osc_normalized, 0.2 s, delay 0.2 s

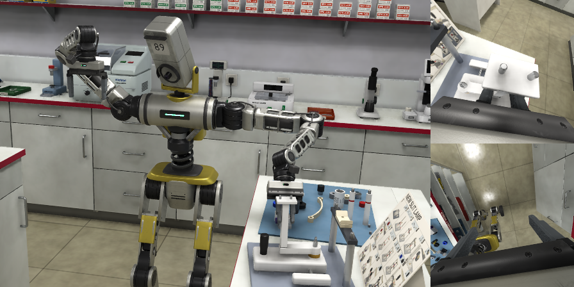R 301 -269 483, 0 0 -100, 0 -100 0, 110. L 496 456 180, 70 12 -70, 16 -99 0, 30. Base. Camera 2003 468 846, -95 -15 -28, -17 98 4

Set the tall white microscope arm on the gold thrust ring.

[0.000, 0.000, 0.000, 0.000, 0.000, 0.000, -1.00, -0.091, -0.016, 0.090, 0.000, 0.000, 0.000, 0.46, 0.000, 0.000, 0.000]
